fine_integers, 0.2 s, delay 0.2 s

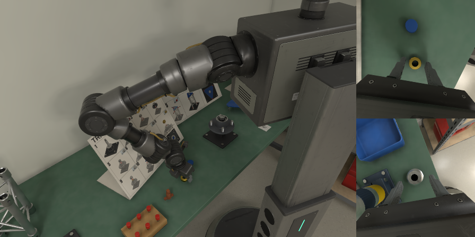R 465 -470 62, 9 -32 -94, -96 -27 0, 68. L 154 346 21, 17 -25 -96, -83 -56 0, 50. Base. Camera -504 556 885, 75 -22 -62, -32 -95 -4
46451,-47035,6154,23182,-17627,3918,6835,15416,34592,2087,26271,-13949,3987,5009,0,0,0

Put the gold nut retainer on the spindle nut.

46453,-47052,6145,23182,-17628,3917,6835,15511,34448,1639,26307,-13918,3980,2309,8,2,0
